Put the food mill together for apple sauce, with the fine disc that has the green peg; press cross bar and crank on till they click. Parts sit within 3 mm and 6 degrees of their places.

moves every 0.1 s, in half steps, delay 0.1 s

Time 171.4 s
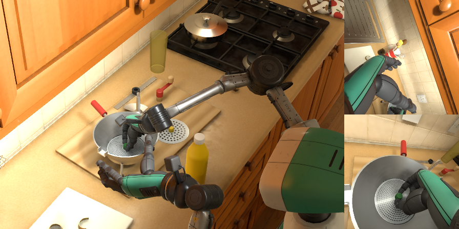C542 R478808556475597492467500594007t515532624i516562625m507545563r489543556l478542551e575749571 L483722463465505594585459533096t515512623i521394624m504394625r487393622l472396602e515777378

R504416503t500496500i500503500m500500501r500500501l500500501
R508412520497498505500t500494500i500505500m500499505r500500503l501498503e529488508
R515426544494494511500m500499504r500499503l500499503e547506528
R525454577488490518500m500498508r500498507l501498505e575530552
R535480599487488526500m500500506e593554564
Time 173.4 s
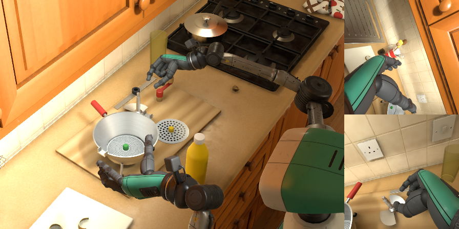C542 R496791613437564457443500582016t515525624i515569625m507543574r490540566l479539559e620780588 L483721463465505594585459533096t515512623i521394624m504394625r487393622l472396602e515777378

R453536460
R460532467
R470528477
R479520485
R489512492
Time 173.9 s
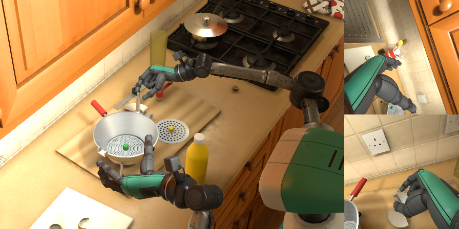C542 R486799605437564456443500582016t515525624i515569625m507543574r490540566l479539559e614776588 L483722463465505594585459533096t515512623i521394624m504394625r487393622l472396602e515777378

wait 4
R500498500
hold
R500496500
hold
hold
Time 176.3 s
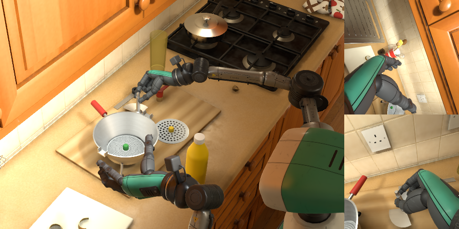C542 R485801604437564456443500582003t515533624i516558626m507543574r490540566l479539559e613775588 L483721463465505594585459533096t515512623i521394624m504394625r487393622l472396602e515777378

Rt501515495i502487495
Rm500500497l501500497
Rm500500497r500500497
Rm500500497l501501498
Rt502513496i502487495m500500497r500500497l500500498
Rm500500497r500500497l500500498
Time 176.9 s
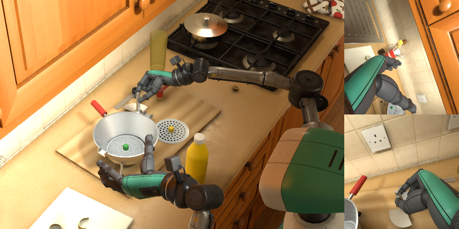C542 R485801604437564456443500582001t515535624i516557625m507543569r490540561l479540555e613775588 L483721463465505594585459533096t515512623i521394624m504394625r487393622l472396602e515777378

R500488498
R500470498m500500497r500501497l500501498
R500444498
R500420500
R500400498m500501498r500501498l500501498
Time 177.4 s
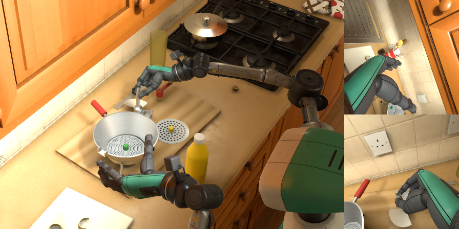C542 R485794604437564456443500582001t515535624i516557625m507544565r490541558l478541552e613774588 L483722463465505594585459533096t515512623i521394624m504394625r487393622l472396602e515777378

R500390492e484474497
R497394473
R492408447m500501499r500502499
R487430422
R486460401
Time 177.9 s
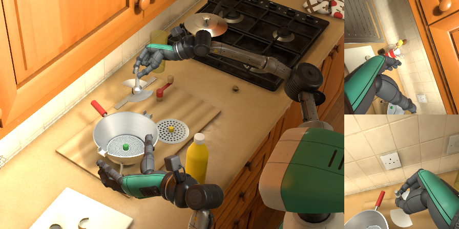C542 R484772599437564456443500582001t515535624i516557625m507545563r490542556l478541551e610767587 L483722463465505594585459533096t515512623i521394624m504394625r487393622l472396602e515777378

R486484391
R484494387
R484504389e481482494
R486514391
R487538405
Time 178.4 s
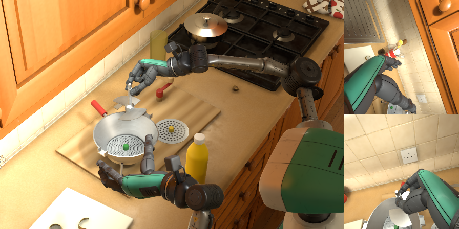C542 R480767573437564457443500582002t515535624i516557625m507546563r490543555l478541551e606761585 L483721463465505594585459533096t515512623i521394624m504394625r487393622l472396602e515777378

R492566431
R496584460
R499580484
R501556496500500500500
R502528500
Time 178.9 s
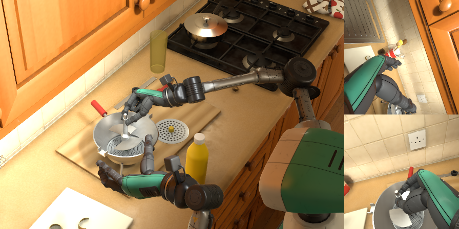C542 R478784557437564456443500582002t515535624i516557625m507546563r490543555l478541551e603761585 L483722463465505594585459533096t515512623i521394624m504394625r487393622l472396602e515777378

hold
hold
hold
R500498498
R501500496
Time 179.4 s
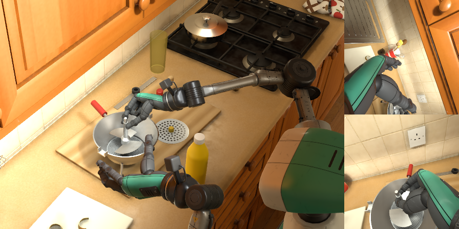C542 R478786557437565456443500582002t515535624i516557625m507546563r490543555l478541551e603762585 L483721463465505594585459533096t515512623i521394624m504394625r487393622l472396602e515777378

R501504494
R501506494
R501508496
R500508498
R502510500
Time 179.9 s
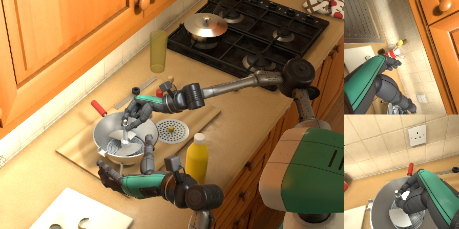C542 R478788556437565456443500582002t515535624i516557625m507546563r490543555l478541551e603762585 L483721463465505594585459533096t515512623i521394624m504394625r487393622l472396602e515777378

R502510500
R502510500
R500508500
R502508500
R502508500
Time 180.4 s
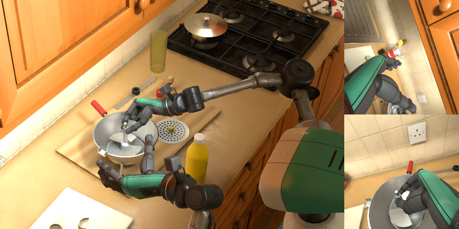C542 R478791556437564456443500582002t515535624i516557625m507546563r490543555l478541551e603763586 L483721463465505594585459533096t515512623i521394624m504394625r487393622l472396602e515777378

R502508500
R500506500
hold
Rt503513496
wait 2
Rt501507498i501494498
R500500498t499500500i500499500
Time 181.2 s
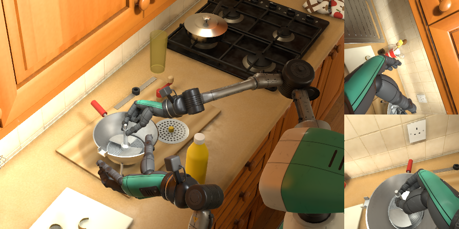C542 R478793556437564456443500582002t515534624i516557625m507546563r490543555l478541551e603763586 L483721463465505594585459533096t515512623i521394624m504394625r487393622l472396602e515777378

Rt500499500i500501500
Rt500498500i500501500
Rt500498500i500502500
Rt500497500i499502500
Rt500492500i499510499m500498503r500498504l500499503
R502500500t500487500i499515499m500499504
Ri500513500m499499507r500498507l501498506
Rt500494500m499500506r500500504l501499503
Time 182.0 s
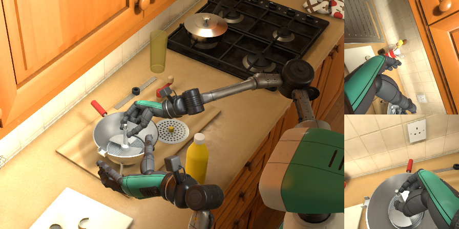C542 R478793556437565456443500582016t515525624i515568625m507544565r490542558l478541553e603763586 L483721463465505594585459533096t515512623i521394624m504394625r487393622l472396602e515777378

Rm500500506r500500504
Rm500500504l500500502
R500488500m500500503r500500502l500500503
R500468500502502498500r500500502l500500502
R503450517503502495500l500500502e500492498
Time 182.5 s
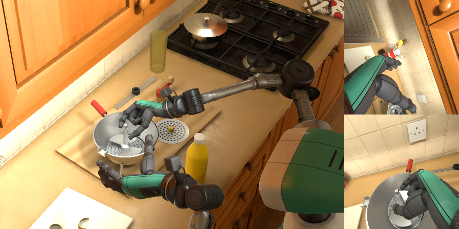C542 R478792556437565456443500582025t515519624i515575625m506544573r490541564l478539558e603763586 L483721463465505594585459533096t515512623i521394624m504394625r487393622l472396602e515777378

R505444544506502491500r500499501l501500501
R511456576506502489500r500499501
R514474599506502489500
R517494614506502491500
R519508618506502491500
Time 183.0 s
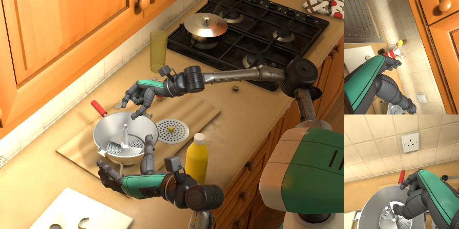C542 R480782569441571461445500583025t515519624i515575625m506544574r490540566l479539559e605762586 L483721463465504594585459533096t515512623i521394624m504394625r487393622l472396602e515777378

R517520614506502491500
R516528611506502489500
R516536610508502489500
R517540608508502489500e495514503
R517544608508502489500e491514502
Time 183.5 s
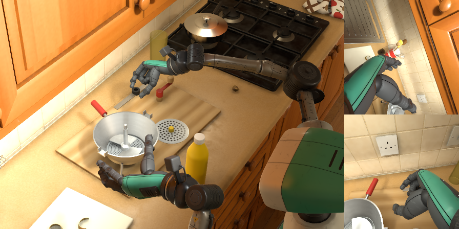C542 R484786596446577465446501584025t515519624i515575625m506544574r490540566l479539559e608766587 L483721463465505594585459533096t515512623i521394624m504394625r487393622l472396602e515777378

R515544607508504489500
R515544607508504491500
R515544605506502491500
R516542601506502491500
R514538593508502491500
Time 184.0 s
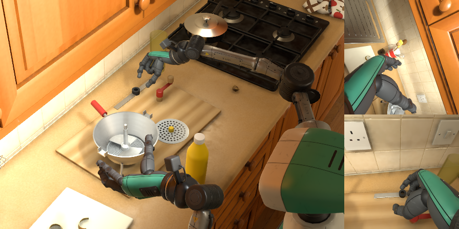C542 R489799626454584471447501585025t515519624i515575625m506544574r490540566l479539559e603767587 L483721463465505594585459533096t515512623i521394624m504394625r487393622l472396602e515777378

R510528569
R505514534505502497500
R502502509
hold
hold
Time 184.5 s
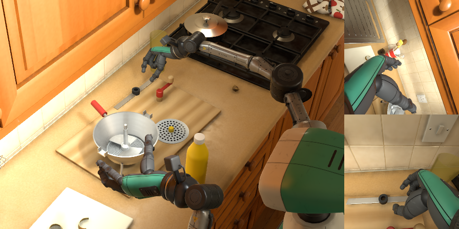C542 R491805640457587474448500585025t515519624i515575625m506544574r490540566l479539559e597767586 L483721463465505594585459533096t515512623i521394624m504394625r487393622l472396602e515777378

R480518486
R462534474
R457542469
R466536477
R477530483
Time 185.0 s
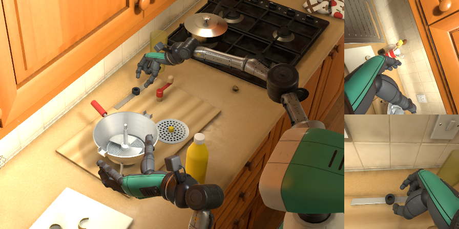C542 R486810636457587474448500585025t515519624i515575625m506544574r490540566l479539559e593768585 L483722463465505594585459533096t515512623i521394624m504394625r487393622l472396602e515777378

R482522488
R491514494
R496504497
hold
hold
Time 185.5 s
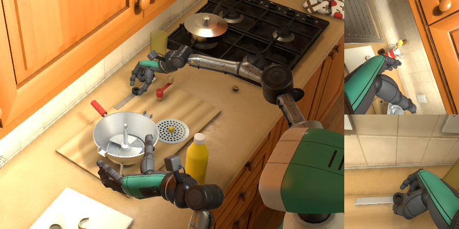C542 R482816633457587474448500586025t515519624i515575625m506544574r490540566l479539559e590768585 L483721463465505594585459533096t515512623i521394624m504394625r487393622l472396602e515777378

hold
R500500500t501504500i500496500
R500502500
R500504498t500504500i499495500
Rt500503500i500495500
R500502498t500503500i500495500
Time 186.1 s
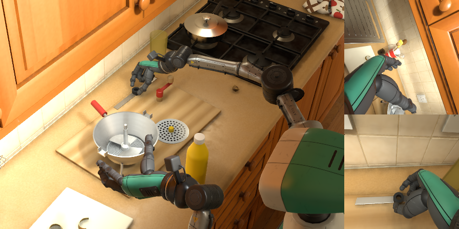C542 R481816633457587474448500586020t515523624i515571625m506544574r490540566l479539559e590768585 L483721463465505594585459533096t515512623i521394624m504394625r487393622l472396602e515777378

Rt500503500i500495500
R502502500t500503500i500495500
Rt500503500i500495500
Rt500504500i500495500
R500500500i500495498
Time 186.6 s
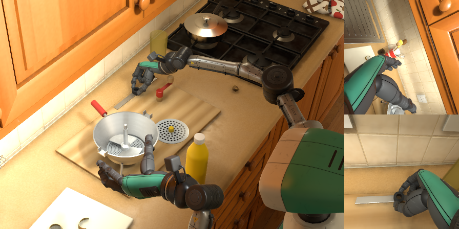C542 R482816633457587474448500586013t515527624i515565626m506544574r490540566l479539559e590768585 L483721463465505594585459533096t515512623i521394624m504394625r487393622l472396602e515777378

Rt501511497i502488496m500500497r500500498l500500498
Rt501518494i503482493r500500497
Rt501519494i503482494m500500497l500500497
Rt501520494i503481493m500500497r500500497
Rt501519494m500500497r500500497l501501498
Rm500500497l501501498
Rm500500497r500500497l501501498
hold
R500496500m500500497r500500497l500500498
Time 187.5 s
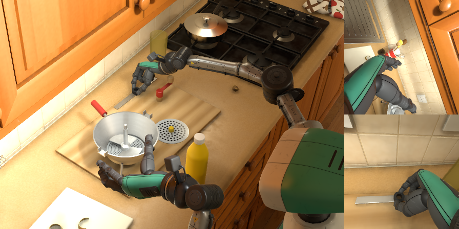C542 R481817633457587474448500586011t515528624i515563625m506544567r491540560l479540554e590768585 L483721463465505594585459533096t515512623i521394624m504394625r487393622l472396602e515777378

R500480500
R500460498m500500497r499501498l500500498e506498501
R500434490e506486499
R501418478
R498406461m500501499r500501499l500501499
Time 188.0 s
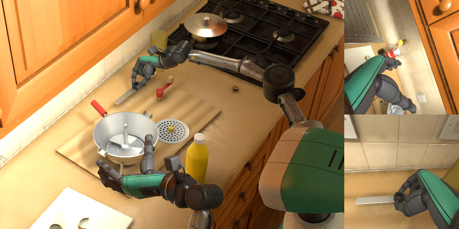C542 R482810633457587475448500586011t515528624i515563625m507544564r490541557l479541552e591767585 L483721463465505594585459533096t515512623i521394624m504394625r487393622l472396602e515777378

R499408447
R497410434
R497416426t502519494r500502499
R497428416
R497442405498498500500e513478495
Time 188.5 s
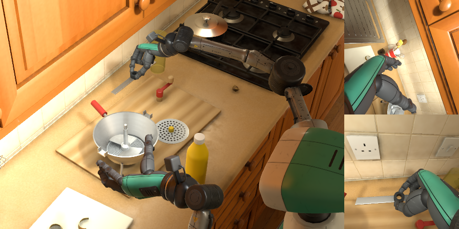C542 R481786617457587475449499586011t515528624i515563625m507545563r490542556l478542551e595758583 L483721463465505594585459533096t515512623i521394624m504394625r487393622l472396602e515777378

R497464397e513486497
R495478393
R496486391
R496488389
R496492389
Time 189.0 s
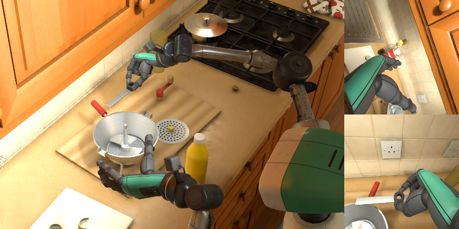C542 R480779591457586474448500585011t515528624i515563625m507545563r490543556l478542551e598753582 L483721463465505594585459533096t515512623i521394624m504394625r487393622l472396602e515777378

R496492389e488478487
R496496391
R495500395
R496508409
R498514430
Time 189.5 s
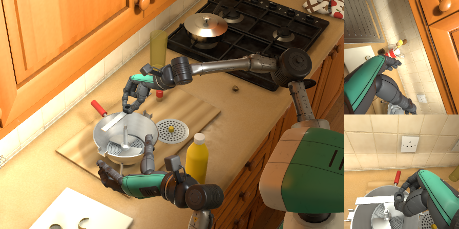C542 R478778566457587474448500585011t515528624i515563625m507545563r490543556l478542551e595747578 L483721463465505594585459533096t515512623i521394624m504394625r487393622l472396602e515777378

R500512461
hold
hold
hold
hold
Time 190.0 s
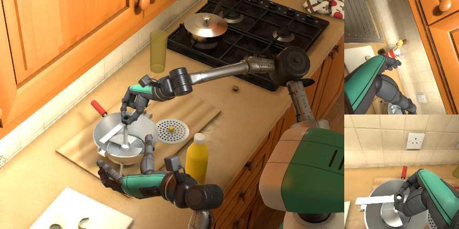C542 R478780557457587474448500585011t515528624i515563625m507545563r490543556l478542551e593744576 L483721463465505594585459533096t515512623i521394624m504394625r487393622l472396602e515777378

R498500498
R498504498500502500500
R498510498
R500516498
R500522498
R502524500
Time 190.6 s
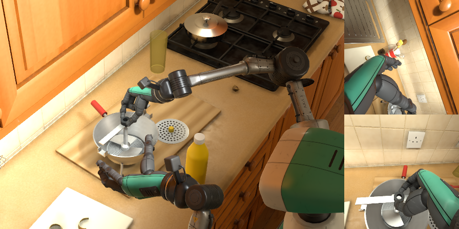C542 R478782556457587474448500586011t515528624i515563625m507545563r490543556l478542551e592744576 L483721463465505594585459533096t515512623i521394624m504394625r487393622l472396602e515777378

R502526500
R502524500e497512505
R500522500e497512505
R500518500
R500516500
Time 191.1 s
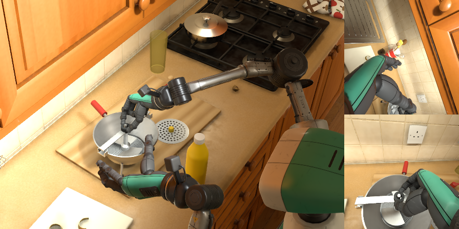C542 R478788556457587474448500586011t515528624i515563625m507545563r490543556l478542551e592747577 L483722463465505594585459533096t515512623i521394624m504394625r487393622l472396602e515777378

R502512500
R502506500
hold
hold
hold
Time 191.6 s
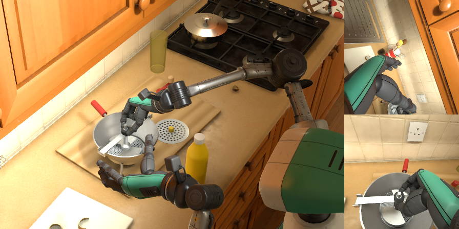C542 R478791556457587474448500586011t515528624i515563625m507545563r490543556l478542551e592747577 L483721463465505594585459533096t515512623i521394624m504394625r487393622l472396602e515777378

R500500500t501510498i501490498
R500502500502500498500t500499500i500499500
R507498506506500493500i500501500
R514494513509500487500t500499500i500501500
R518490520510500480500t500499500i500502500
R517488526513500476500t500498500i500503500
R504490531513500476500t500495500i500507500m500498503r500498504l500500502
